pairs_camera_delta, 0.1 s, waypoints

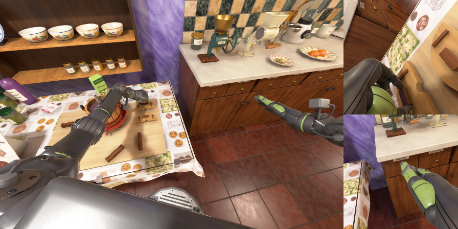R 331 11 490, -63 29 71, 32 -74 59, 28, tips 55 104 74, 26 141 100, 5 154 102, -18 145 97, -40 123 85. L -195 -79 857, -6 32 95, -98 17 -12, 17, tips 15 -24 124, 15 -69 125, 6 -44 69, -10 -40 61, -21 -40 55. Base. Camera 674, 0 -62 -78

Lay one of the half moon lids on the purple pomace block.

R: position x=-1 y=+0 z=+0 rotation rx=+0.1 ry=+0.0 rz=+0.0 index index_x=+0 index_y=+3 index_z=-4 middle middle_x=+0 middle_y=+0 middle_z=+0 ring ring_x=+0 ring_y=-1 ring_z=+1 little little_x=+0 little_y=+0 little_z=+0 | L: position x=-1 y=-11 z=-15 rotation rx=-0.9 ry=+0.2 rz=+0.4 grip=-14 thumb thumb_x=+2 thumb_y=-20 thumb_z=-6 index index_x=+3 index_y=+20 index_z=-6 middle middle_x=+0 middle_y=+0 middle_z=-2 ring ring_x=+0 ring_y=+0 ring_z=-2 little little_x=+0 little_y=+0 little_z=+0 | base forward=+0 left=+0 turn_left=+0.0
